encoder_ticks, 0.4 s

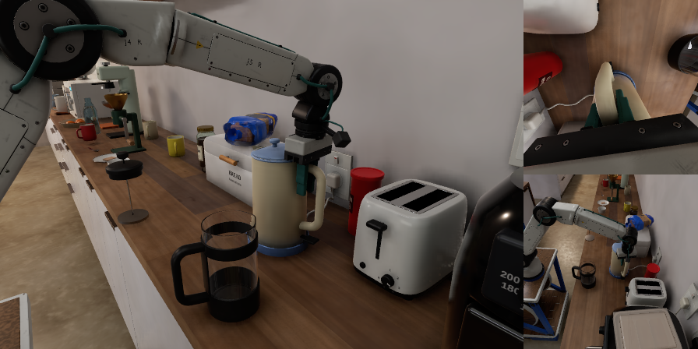R joints 7 30 77 4 75 -111, 902 -92 164, -2 7 -100, -97 -22 0, 20. Camera 439 -586 436, 54 77 -34, 81 -58 -2
2124,2391,2920,2095,2899,788,20

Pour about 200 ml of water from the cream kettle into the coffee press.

2126,2385,2902,2103,2923,790,1
